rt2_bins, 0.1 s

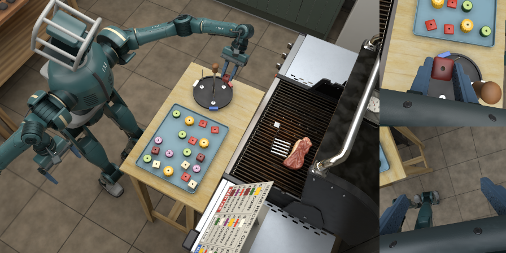R 303 -362 285, 29 -1 -96, 0 -100 1, 110. L 550 363 209, 2 -58 -82, -100 -3 0, 30. Base. Camera 943 -515 1453, -27 40 -87, 83 56 0

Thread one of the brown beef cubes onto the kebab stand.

0 128 128 128 128 128 128 0 123 146 127 128 128 133 197 128 128 128
